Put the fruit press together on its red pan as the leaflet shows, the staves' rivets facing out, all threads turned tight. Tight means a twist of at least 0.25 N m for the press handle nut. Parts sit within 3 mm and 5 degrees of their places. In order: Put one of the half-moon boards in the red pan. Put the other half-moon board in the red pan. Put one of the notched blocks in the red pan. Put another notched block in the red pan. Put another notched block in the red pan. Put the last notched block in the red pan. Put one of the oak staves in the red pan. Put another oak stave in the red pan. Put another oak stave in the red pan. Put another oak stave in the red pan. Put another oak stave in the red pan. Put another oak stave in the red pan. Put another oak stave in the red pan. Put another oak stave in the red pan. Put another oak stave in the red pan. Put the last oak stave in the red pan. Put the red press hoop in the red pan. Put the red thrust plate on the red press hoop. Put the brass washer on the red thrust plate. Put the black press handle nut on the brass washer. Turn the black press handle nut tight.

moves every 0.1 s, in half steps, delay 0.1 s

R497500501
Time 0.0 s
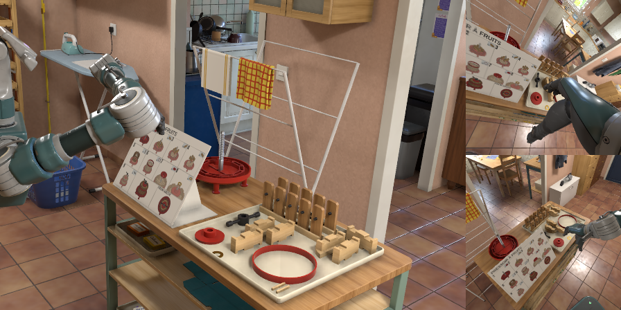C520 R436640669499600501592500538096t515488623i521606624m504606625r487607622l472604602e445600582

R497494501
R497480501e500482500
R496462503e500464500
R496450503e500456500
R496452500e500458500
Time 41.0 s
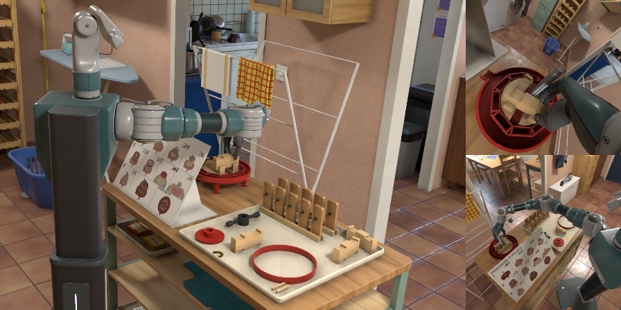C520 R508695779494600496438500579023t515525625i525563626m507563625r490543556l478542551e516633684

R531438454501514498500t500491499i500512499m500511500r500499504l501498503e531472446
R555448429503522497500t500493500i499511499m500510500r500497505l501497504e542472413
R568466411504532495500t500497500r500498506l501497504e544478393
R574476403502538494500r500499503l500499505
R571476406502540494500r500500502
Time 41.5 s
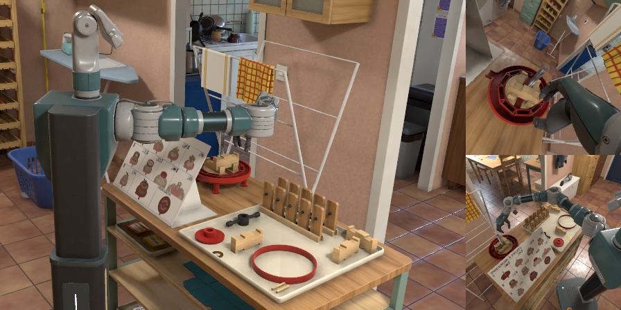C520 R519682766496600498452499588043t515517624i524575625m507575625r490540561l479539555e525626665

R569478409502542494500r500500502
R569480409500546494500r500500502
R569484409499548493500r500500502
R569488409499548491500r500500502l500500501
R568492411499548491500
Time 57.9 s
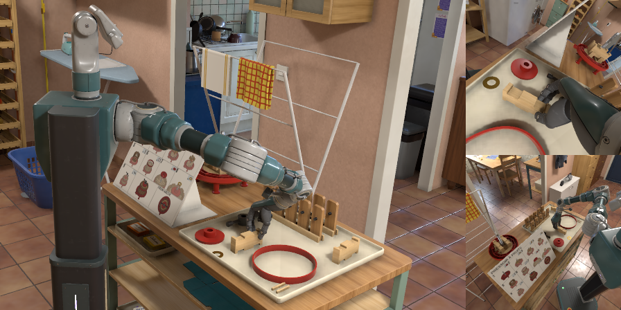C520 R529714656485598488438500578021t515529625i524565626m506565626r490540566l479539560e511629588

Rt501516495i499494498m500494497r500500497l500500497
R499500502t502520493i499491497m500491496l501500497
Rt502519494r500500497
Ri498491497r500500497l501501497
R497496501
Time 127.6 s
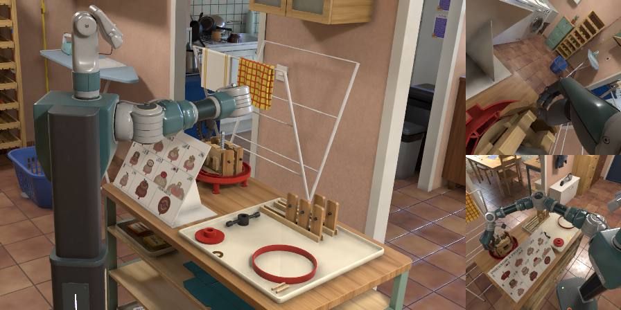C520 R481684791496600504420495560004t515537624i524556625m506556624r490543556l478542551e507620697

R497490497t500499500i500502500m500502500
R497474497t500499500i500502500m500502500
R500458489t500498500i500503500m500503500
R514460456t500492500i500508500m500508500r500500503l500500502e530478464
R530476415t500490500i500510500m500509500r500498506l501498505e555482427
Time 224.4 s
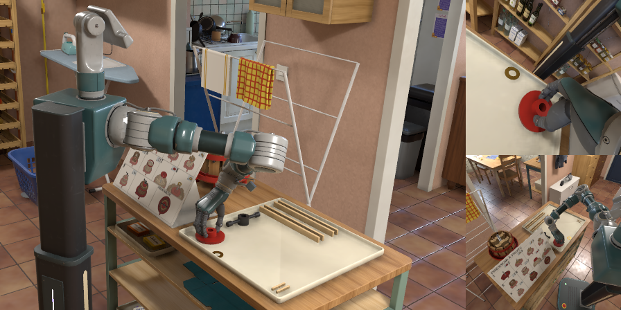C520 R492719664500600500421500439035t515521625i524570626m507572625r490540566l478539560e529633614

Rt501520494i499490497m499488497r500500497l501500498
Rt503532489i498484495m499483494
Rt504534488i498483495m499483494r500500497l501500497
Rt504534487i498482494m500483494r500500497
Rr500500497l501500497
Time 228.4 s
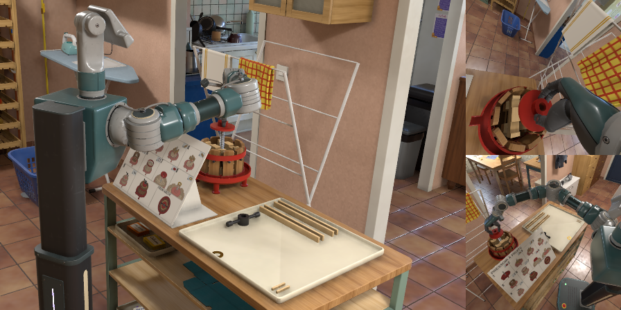C520 R498663780498600499488500599030t515524624i524569625m506569625r490543556l478542551e512609674

hold
hold
R494494498
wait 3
R497498497501500498500
R497502497503500497500
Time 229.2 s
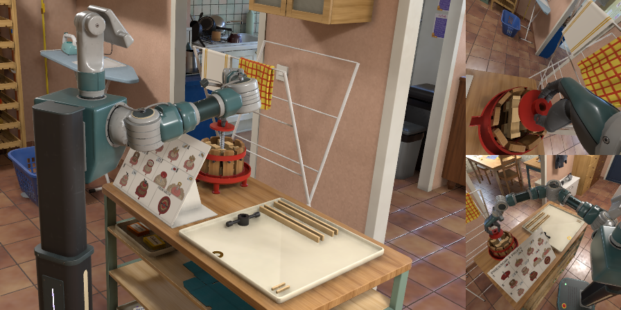C520 R497663780498600499487500599030t515524624i524569625m506569625r490543556l478542551e512609674

R498506496501500496500
R498508496501500496500t505534488i496480494
R498508496503500497500
R497508497503500497500
R497506497
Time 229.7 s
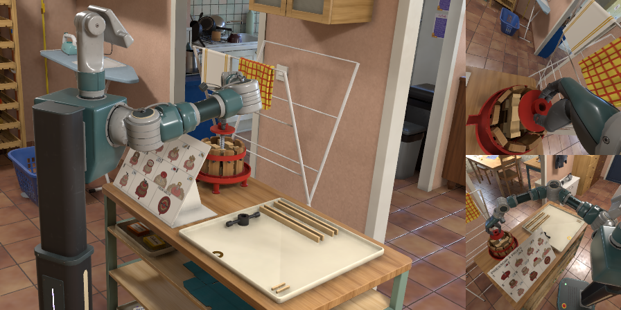C520 R498666780501600501487499599030t517524624i523569625m506569625r490543556l478542551e513610673

R496506499
R497506497
R497506497
R497506497t502534487i498481494e498504506
R496508499e496504507
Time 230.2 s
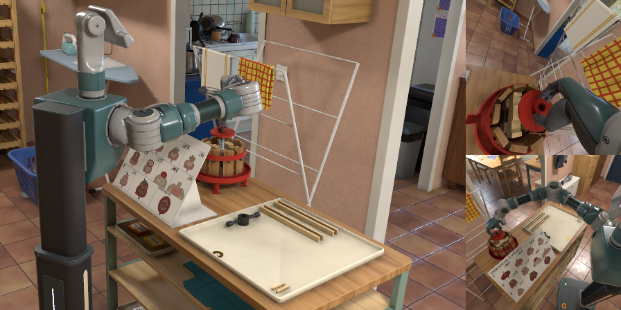C520 R498669780502600501487499599030t517524624i523569625m506569625r490543556l478542551e513611673

R496508499e496504507
R497508497
R497506497
R495506496
R494506498
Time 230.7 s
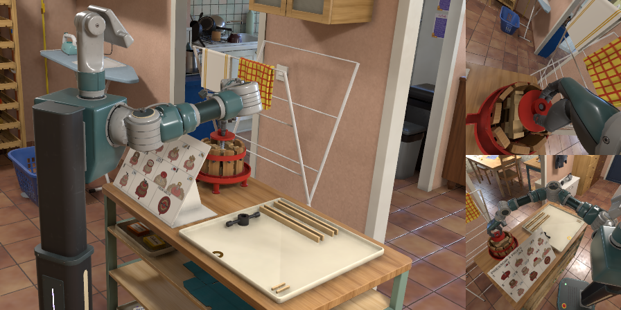C520 R498672780502600501487499599030t517524624i523569625m506569625r490543556l478542551e513612674

R496508499
R497508497
R497506497t501534487
R497506497
R496508499
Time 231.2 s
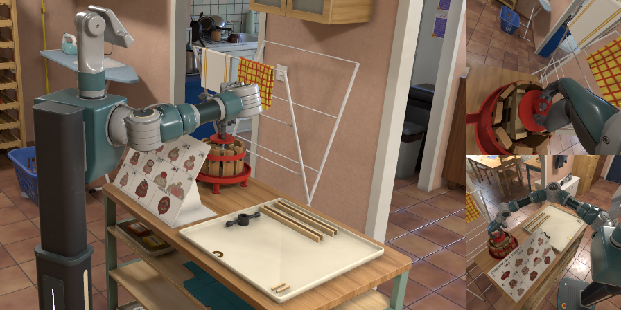C520 R498675780502600502487499599030t516524624i523569625m506569625r490543556l478542551e513613674

R496508499
R497506497
R497506497
R497508497
R497508497
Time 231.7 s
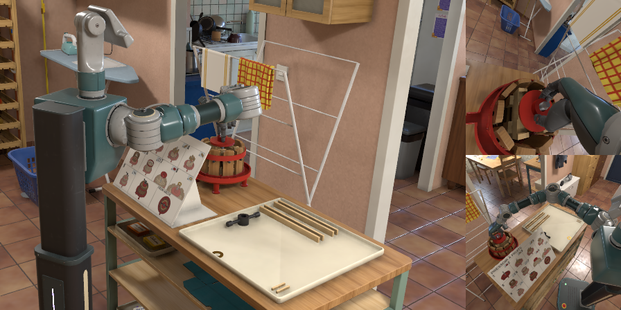C520 R498679780502600501487499599030t515524624i523569625m506569625r490543556l478542551e513615674

R497506497
R497502497
hold
hold
R496502499t501523493i499487496m500489496
R496500499t500506499i500497499m500497499
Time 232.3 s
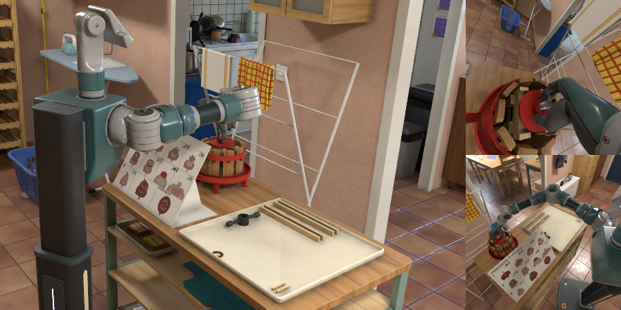C520 R498680780502600502487499599030t515524624i523569625m506569625r490543556l478542551e513616674

R497498497t500499500i500501500m500501500
R497492497t500499500i499502500m500501500
R497478497t500499500i499502500m500502500
R497462497t500498500i500502500m500502500
R496448499t500493500i500506500m500506500r500499502l500499501e497476497
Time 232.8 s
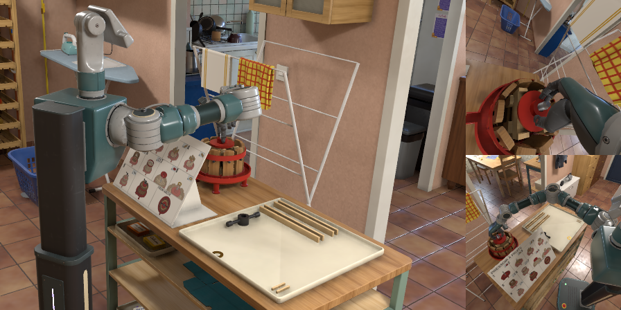C520 R498677780502600501487499599035t515521624i522572625m506572626r490543556l478542551e513615674

R496444499t500489500i501511500m500511500r500497503l500500503
R496450499t500487500i501515500m500515500r500498506l500499503
R498466499t500486500i501516500m500516500r500499504l501498506
R498482499i500510500m500510500
Ri500504500r500500502l500500503
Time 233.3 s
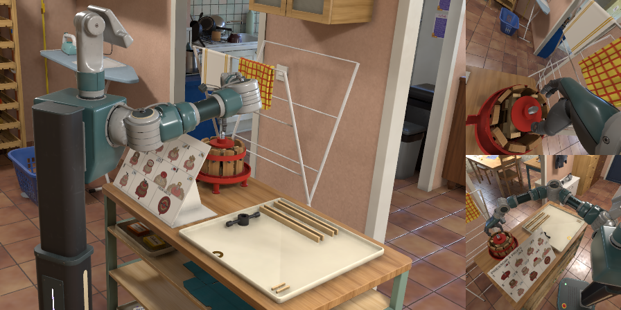C520 R498666780502600502487499599071t514504625i524591626m506591626r490540561l478540557e513610673

Rr500500502l500500502
Rr500500502
Rr500500502
Rt501499500i499502500m500494499
Rt500495500i496506500m499476491
Rt500490499i493510499m499456470r500500501
Rt500489498i493510498m500461456
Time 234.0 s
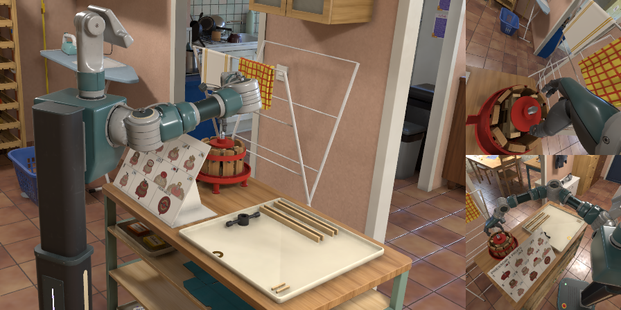C520 R498666780502600502487499599075t515499625i522596626m505583623r490540565l478539559e513610673

Rm501479465r500500501
Rm501495480
Rt500498500m501499492
Rm500500496
hold
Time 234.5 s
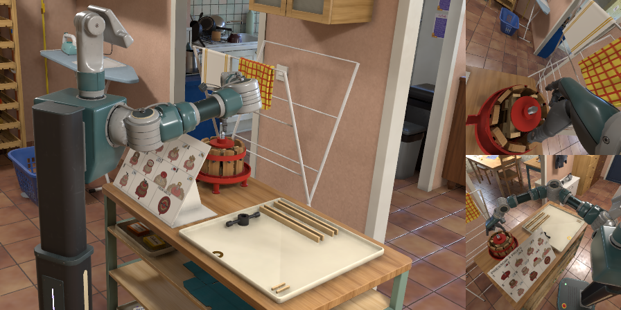C520 R498666780502600502487499599072t515488623i515606624m506544576r490540566l478539559e513610673

R498496496t500508502i500497501
R498490485t501512502i500492502
R499486467t501512501i500487502
R503502439500496500500t500509499i500486497
R507524410500492500500t500509494i500489494e543502426
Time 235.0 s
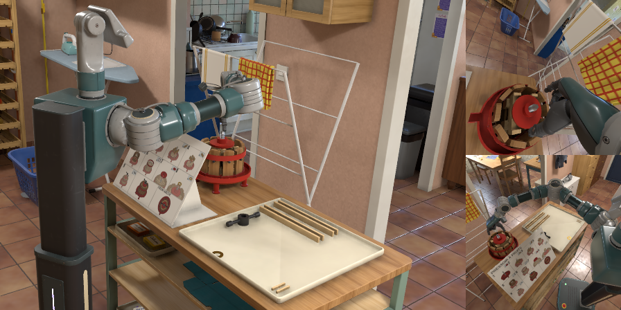C520 R498665777502600502487499599056t515499625i515597626m506544575r490540566l478539559e514609670

R509542389499490502500t500511487i500490487
R510546379499490502500t501512487i500491491
R508550375499488502500t500511498i501489497m500500498r500500498l501500499
R507550376500486500500t499499498i500499496m500500499r500500501l501500500e531528392
R506550375499484502500t500504494i500500501r500500501
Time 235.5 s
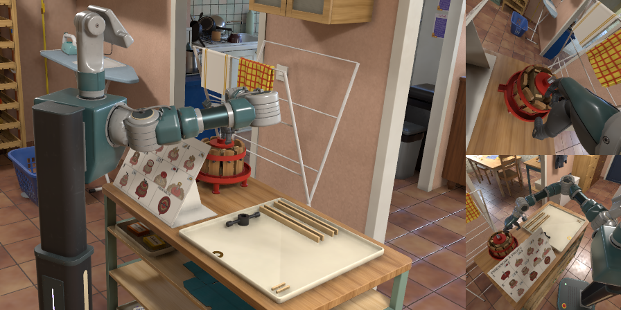C520 R501674749502600502479498598029t516516613i516578614m506544574r490540565l479539559e526612645

R504550376499484502500t501512490i500495504m500500498r500500498l500500499
R503552375497484500500t500499496i500501495m500500501r499500500l500500501
R500550375497484500500t500501500i501494492m500500499r500500499l500500499
R496548377497484500500t500492501i500507498m500500502r500500501l500500501
R493548377499484502500t500498500i500502499m500500501
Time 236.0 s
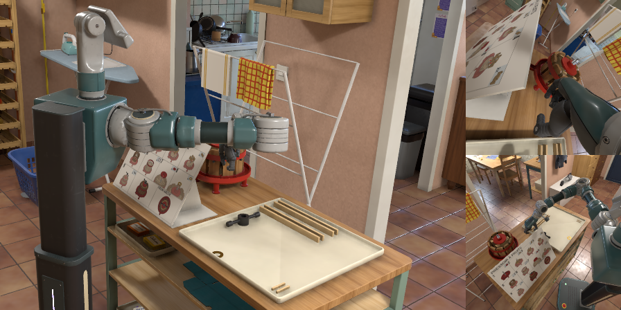C520 R503688716501600502465499594024t516520607i516575609m506544573r490540565l479539559e529621615

R493548377499484502500t500496499i500504498r500500501
R492548376499484502500
R486548376497484500500t500498500e450520393
R485548378497484500500e443520395
R485548378499486502500
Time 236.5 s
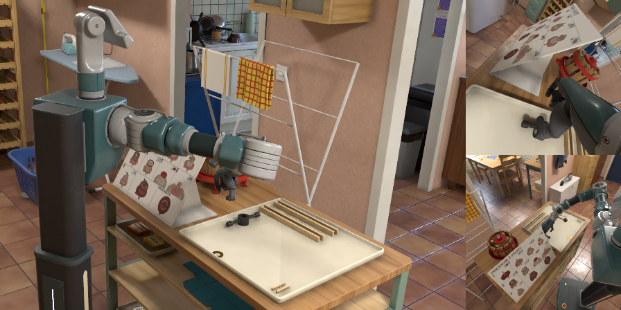C520 R502701683501600501452500588030t516516607i516578607m506544574r490540566l479539560e520628585

R483548376499486502500
R485548378497488500500e425504413
R488546383498488499500e423506425
R493540398500490500500e431504440
R497534418499494502500e446504458
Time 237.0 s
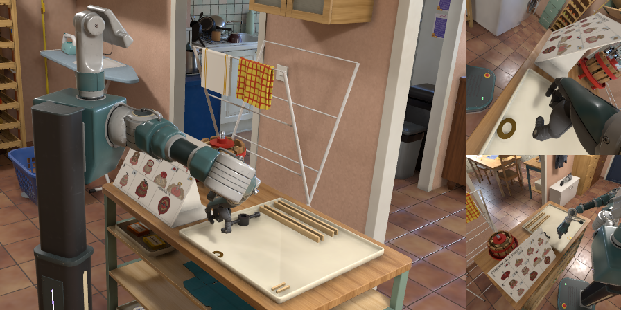C520 R499713651500600500442500582031t516515607i516579607m506544574r490540566l479539560e501630561

R502526440497496500500
R504516461
R503508481
R501502496
hold
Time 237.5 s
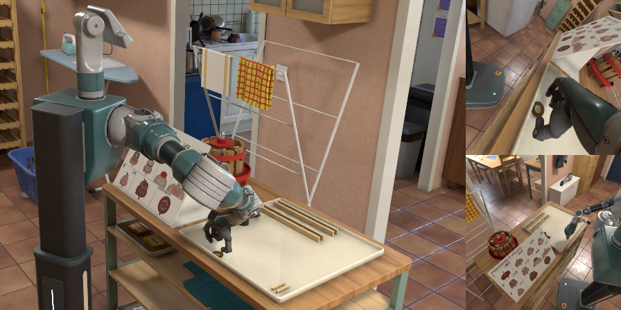C520 R499719636500600500439500580031t516515607i516579607m506544574r490540566l479539560e491630553

hold
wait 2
R499500504
R500500506
hold
R500500503
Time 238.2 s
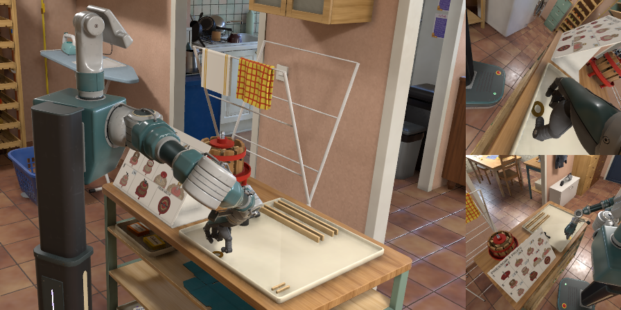C520 R499719636500600500439500580031t516515607i516579607m506544574r490540566l479539560e492630554

hold
hold
R499502502
R497506500
R497508500
R497510500
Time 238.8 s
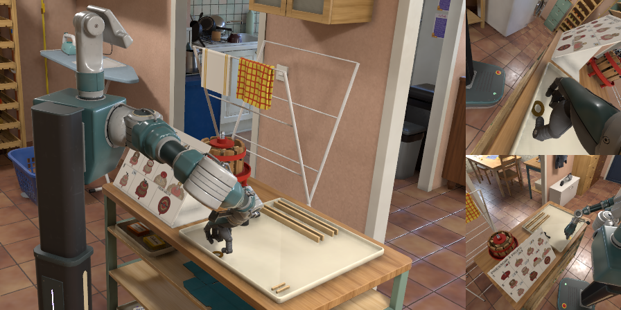C520 R499720636500600500439500580031t516515607i516579607m506544574r490540566l479539560e492630554

R499510502
R497510500
R497510500
R499510502
R499512502
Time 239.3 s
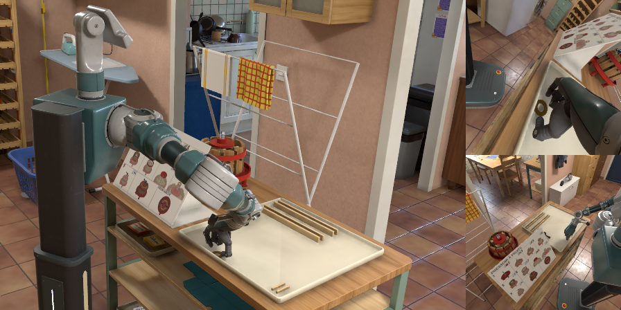C520 R499723636500600500439500580031t516515607i516579607m506544574r490540566l479539560e493631554

R499512502
R499510502
R499510502
R497510500
R497506503
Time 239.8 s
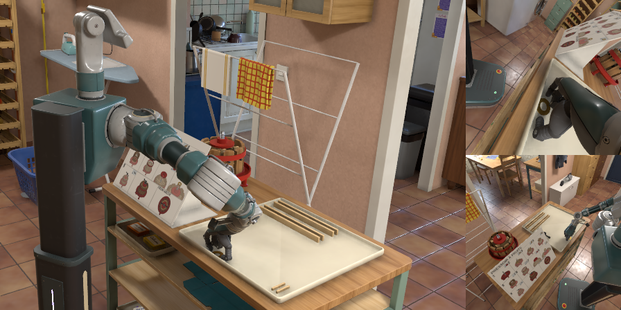C520 R499726636500600500439500580031t516515607i516579607m506544574r490540566l479539560e494632555

R499500502
hold
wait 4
Rt500503499i500497500
Rt500505499i500495500
hold
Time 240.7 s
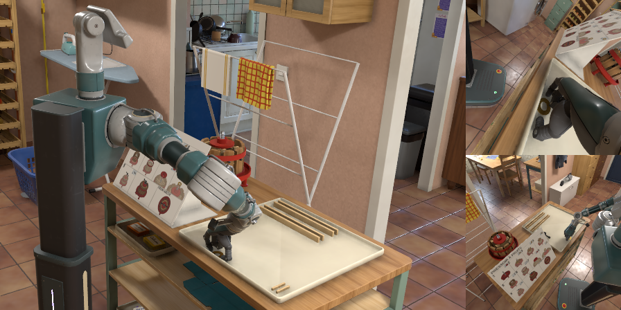C520 R499726636500600500439500580030t516516607i516578607m506544574r490540566l479539560e494632556

Rt501505500i501495500
Ri501495500
Ri501495500
Ri500495500
Ri500498500
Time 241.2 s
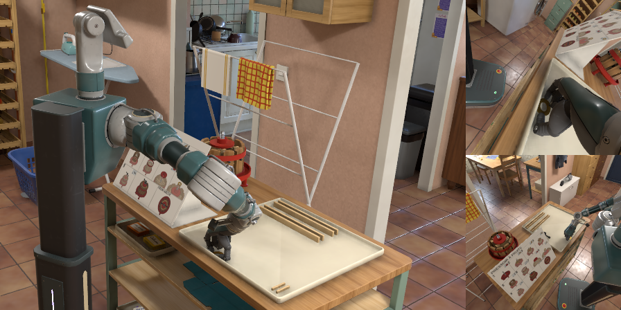C520 R499726636500600500439500580019t517523606i517570607m506544574r490540566l479539560e494632556

Rt500500499i500498499m500500499r500500499l500500499
Rt500503499i501497499m500500497r500500497l500500497
R496502502l501500497
Rt500504499i501495499m500500497r500500497
R499502502t500503499m500500497r500500497l501501498
Rm500500497l500500498
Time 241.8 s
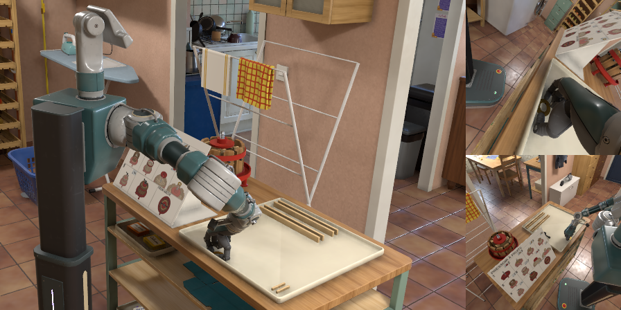C520 R499726636500600500439500580019t517523607i518569608m506544571r490540563l479539557e494632556

Rm500500497r500500497l500500498
Rm500500497l500500498
hold
Rm500501497r500501498l500501498
hold
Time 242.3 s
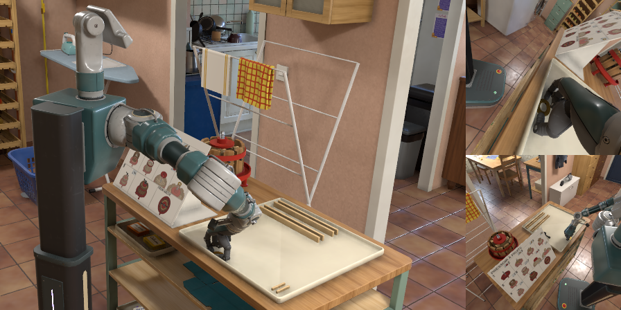C520 R499726636500600500439500580019t517523607i518569608m506544566r490540559l479540553e494632556

hold
R499488502r499502499
R499470504
R497452521
R496444547500502500500
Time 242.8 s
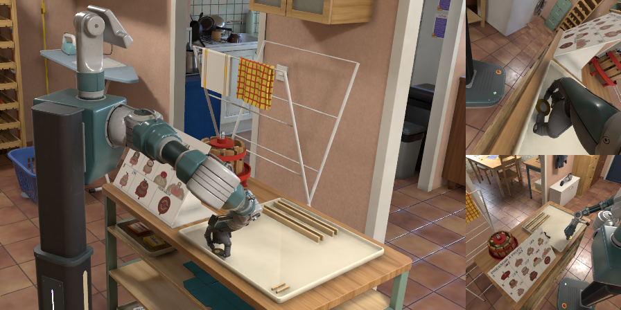C520 R499722636500600500439500580019t517523607i517569608m506545564r490542557l478541552e494631555

R497448585500506500500
R498458618500510500500e575504566
R498462636500512500500e588506587
R498462639500514500500
R495460636500514500500
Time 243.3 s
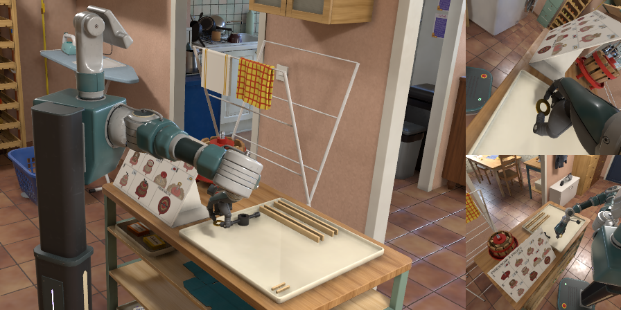C520 R499710663500600500445500584019t517523607i517569608m506545564r490542557l478541552e508630567

R495458636501516498500
R495456634503518500500
R496456632502518501500
R498454631500518500500e538476621
R496452629500518500500
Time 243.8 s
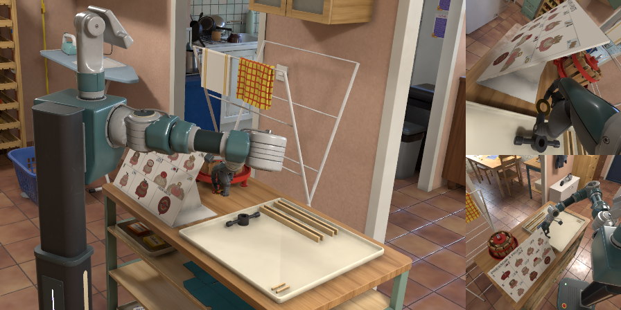C520 R498699699499600500458500591019t517523607i517569608m506545564r490542557l478541552e526626599

R495448628501518498500e515468617
R496446626501516498500e505468616
R496442626501516498500e495464615
R496444626500516500500e486466613
R497442625501516498500
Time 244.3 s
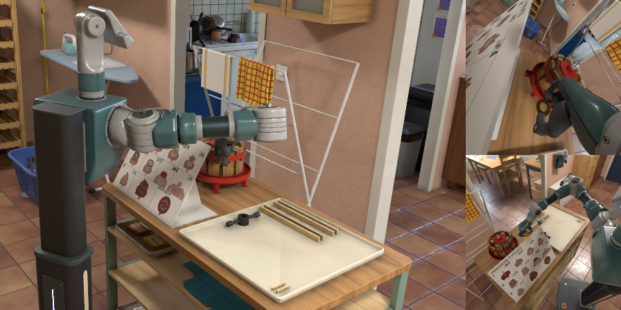C520 R498685733499600499472500596019t517523607i517569608m506545564r490542557l478541552e529618631

R497440625501516498500
R497442625503514500500
R497446622503512500500e455482607
R498460609501510498500
R498474594501506498500
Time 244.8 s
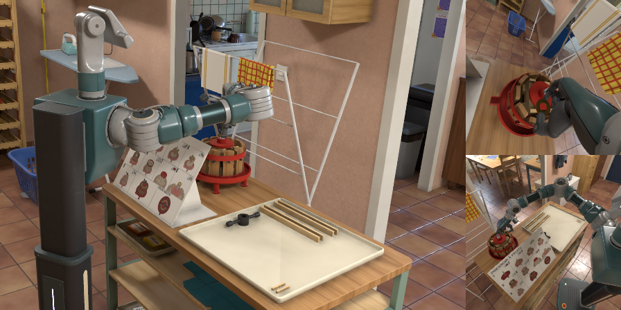C520 R497671767499600500484500599019t517523607i517569608m506545564r490542557l478541552e521611660

R499494565501504498500
R500504543
R500506518
hold
hold
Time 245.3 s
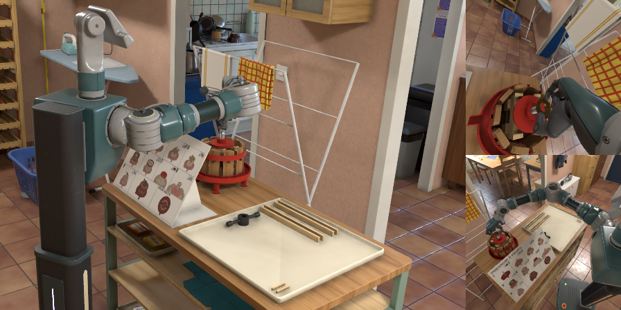C520 R498670780499600500487500599019t517523607i517569608m506545564r490542557l478541552e512613675

R497498497
hold
hold
hold
R495498496
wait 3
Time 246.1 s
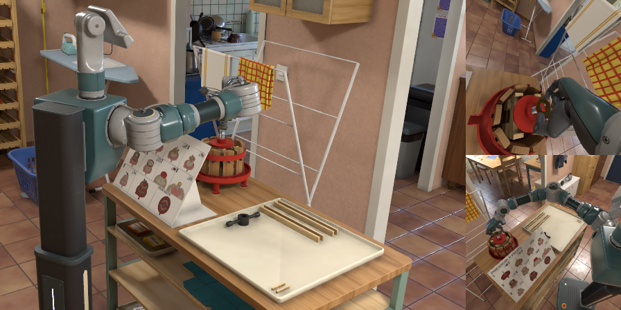C520 R497670780499600500487500599019t517523607i517569608m506545564r490542557l478541552e512612674

R497502497499500502500
R497506497500500506500
R497510497502500507500
R498510496502500507500
R497510497500500506500
R496510499
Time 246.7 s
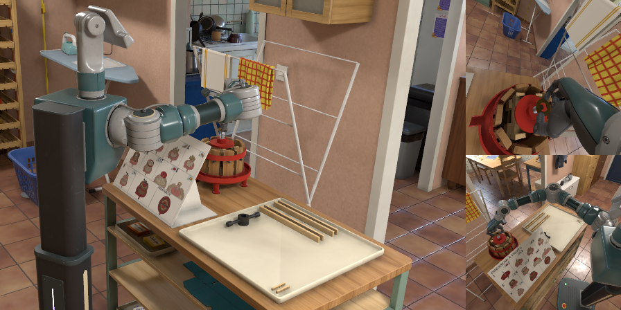C520 R497672780495600501487499599019t517523607i517569608m506545564r490542557l478541552e513615674

R496510499
R496510499
R497510497
R497510497
R497512497
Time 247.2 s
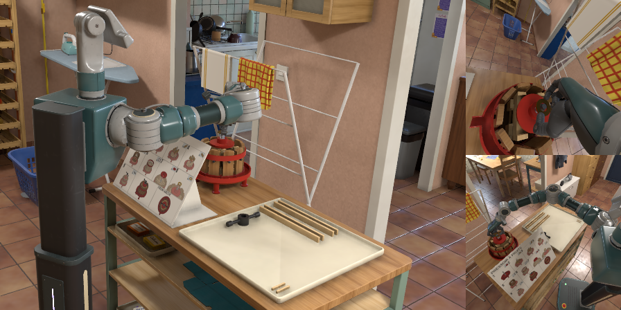C520 R497675780493600501487499599019t517523607i517569608m506545564r490542557l478541552e513617674

R497512497e497502503
R497510497
R496508499
R497510497
R497510497
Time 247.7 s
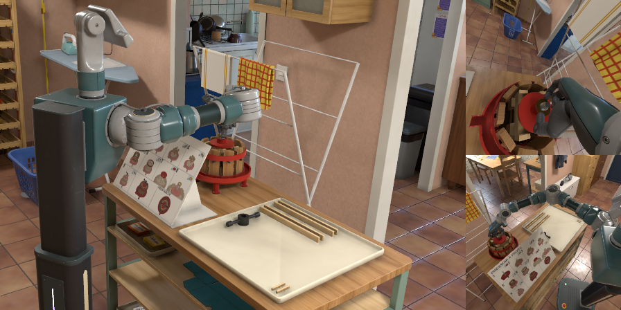C520 R497678780493600501487499599019t517523607i517569608m506545564r490542557l478541552e513617674

R497508497t499502499i501494497
hold
hold
Ri500495498
R497498497t500501499i500498499
